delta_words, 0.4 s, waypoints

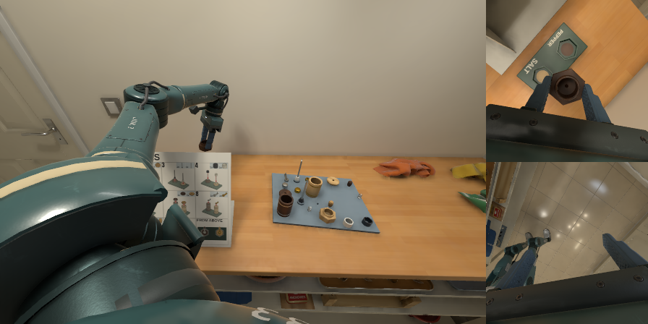R 636 185 -239, 0 100 0, 68 0 -73, 110. L -153 375 629, -31 94 -17, -48 0 88, 49. Base. Head 47 37. Camera 1439, 0 60 80, 100 0 0

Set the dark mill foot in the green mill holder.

R right 1 near 1 tipaway 0 L right 1 up 1 near 1 tipaway 0 close 8 B501509501 E500500
